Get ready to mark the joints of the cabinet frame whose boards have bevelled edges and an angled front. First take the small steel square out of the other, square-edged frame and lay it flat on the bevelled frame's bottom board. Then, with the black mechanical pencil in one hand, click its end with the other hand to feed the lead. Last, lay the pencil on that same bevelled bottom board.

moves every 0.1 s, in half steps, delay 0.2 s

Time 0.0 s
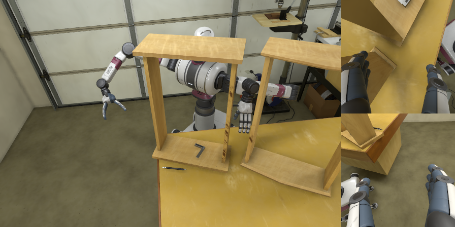C540 R380759569538555426409506458126t500425645i523574647m500574647r477574647e407688662 L579740504481596478490520597126t500576645i523426647m500426647r477426647e658717541

hold
R500492500 L500494500
R502478501499500502500e505484504 L501482502499500502500e501492496
R501462502498500501500e510470503 L503468503498500501500e504480495
R501448502e513462499 L503454503e503468488
R502450501500500500500e511464499 L502452501e499468481
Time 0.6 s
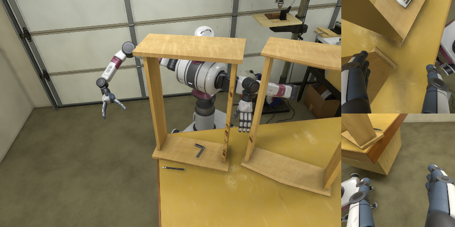C540 R380753570538554425409505458126t500425645i523574647m500574647r477574647e408685663 L580734504480595477490521597126t500576645i523426647m500426647r477426647e659715541

R499454498e511462497 L499454498e498466483
R500458500e510464494 L498458499e501464488
R501464502e508468494 L499464502e502464492
R498466499e508468494 L498464499e502464494
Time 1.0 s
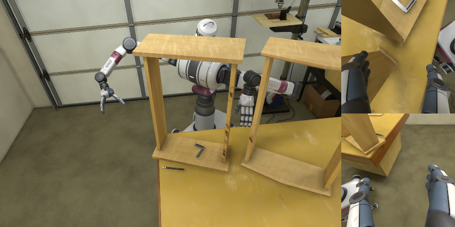C540 R380744570538555425409505458126t500425645i523574647m500574647r477574647e410677662 L580726504480595477490521597126t500576645i523426647m500426647r477426647e658708537

R499472498e506472493 L499468498e502468494
R500468500e506470493 L500464500e502464494
R500466500e505470495 L500464500e499466496
R500472500e503474497 L500470500e499470496
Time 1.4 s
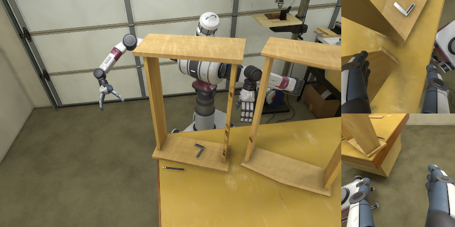C540 R380737569538555425409505458126t500425645i523574647m500574647r477574647e412670661 L579718504480595477490521597126t500576645i523426647m500426647r477426647e658700536

R498472499502500499500e504472495 L499468498e499466496
R498466499e504466495 L498462499502500501500e497462495
R500468500e504466495 L500464500e499460496
R501476498e502470494 L499474498501500498500e502464501
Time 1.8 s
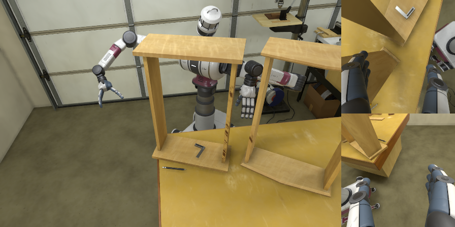C540 R380730570538555426409506458126t500425645i523574647m500574647r477574647e413664659 L579711504480596478490520597126t500576645i523426647m500426647r477426647e658693535

Le502480501
hold
hold
hold
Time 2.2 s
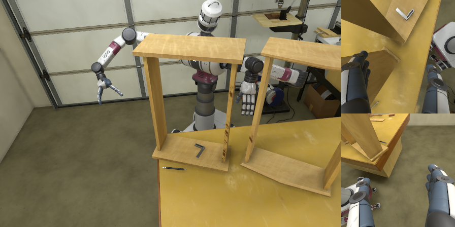C540 R380728569538555426409506458126t500425645i523574647m500574647r477574647e413660658 L579708504481596478490520597126t500576645i523426647m500426647r477426647e658688535

hold
hold
L498478529504504507500
L497456557508506517500
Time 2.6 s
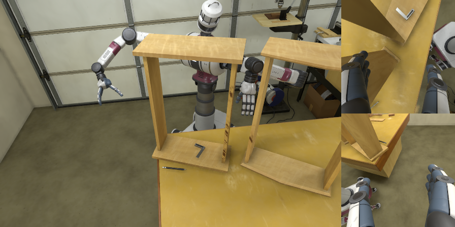C540 R380727569538555426409506458126t500425645i523574647m500574647r477574647e413660659 L579708504481596478490520597126t500576645i523426647m500426647r477426647e658688535

L496442576510508523500
L494438581512508524500
L494436583512508524500
L493436581512508524500
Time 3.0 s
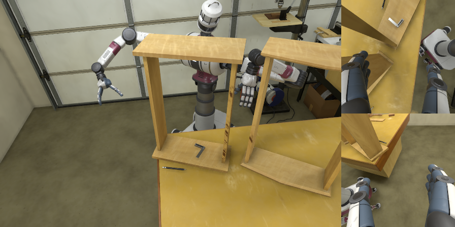C540 R380727569538555426409506458126t500425645i523574647m500574647r477574647e413660659 L578695520465593486493512599126t500576645i523426647m500426647r477426647e660691538

L495444573511508522500
L496456561507508519500
L496474536505506512500
hold
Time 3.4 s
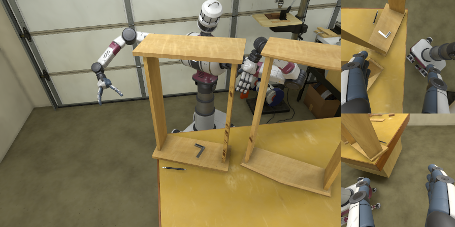C540 R380727569538555426409506458126t500425645i523574647m500574647r477574647e413660659 L577685533452588492496507600126t500576645i523426647m500426647r477426647e659692537

L499498502
hold
hold
Li500498499r500498499
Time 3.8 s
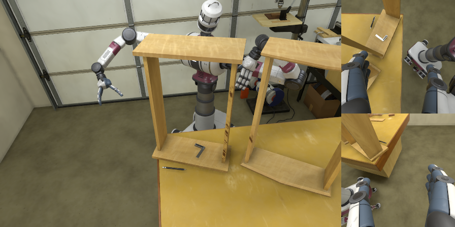C540 R380727569538555426409506458126t500425645i523574647m500574647r477574647e413660659 L576684535451587494497505600126t500576645i523426647m500426647r477426647e659692537

Li500491496r500491496
Li500483491r500483491
Li500481489r500481489
Li500481487r500481487
Li500486490r500486490
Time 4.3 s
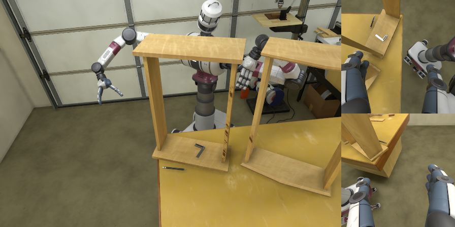C540 R380727569538555426409506458126t500425645i523574647m500574647r477574647e413660659 L576684535451587494498505600126t500576645i523411639m500426647r477411639e659692537

Li500492494r500492494
hold
hold
L498500499
L491498502500506500500
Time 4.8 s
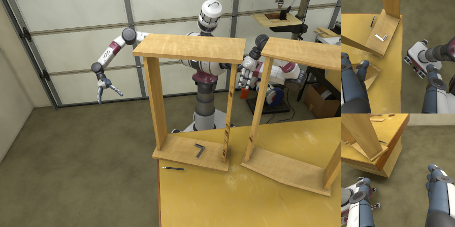C540 R380727569538555426409506458126t500425645i523574647m500574647r477574647e413660659 L576684535451587494498505600126t500576645i523398630m500426647r477398630e659692537

L476494504498514501500
L457492507495526503500
L439490512495536505500e472472457
L424488519494544507500e465460447
